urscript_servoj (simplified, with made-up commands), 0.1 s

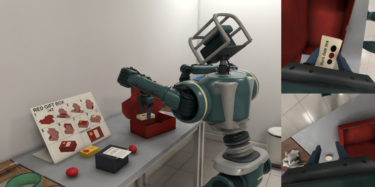R joints 100 51 -90 114 91 -90 63, 440 -198 961, 15 0 -99, 0 100 0, 48. L joints 108 20 -113 87 108 -75 145, 491 73 908, 0 1 -100, -99 12 0, 55. Torso joints 330. Base. Camera -602 1022 1390, 75 -62 -23, -64 -76 -2
right: servoj([1.7450, 0.8865, -1.5780, 1.9907, 1.5909, -1.5787, 1.1021])
right: rq_move(144)
left: servoj([1.8879, 0.3466, -1.9804, 1.5270, 1.8859, -1.3105, 2.5253])
left: rq_move(128)
set_torso([0.330])
set_base([0.000, 0.000, 0.0000])

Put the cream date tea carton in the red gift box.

right: servoj([1.7461, 0.8859, -1.5770, 1.9897, 1.5926, -1.5796, 1.1017])
left: servoj([1.8420, 0.2547, -1.9869, 1.4622, 1.8773, -1.2802, 2.6422])
left: rq_move(136)
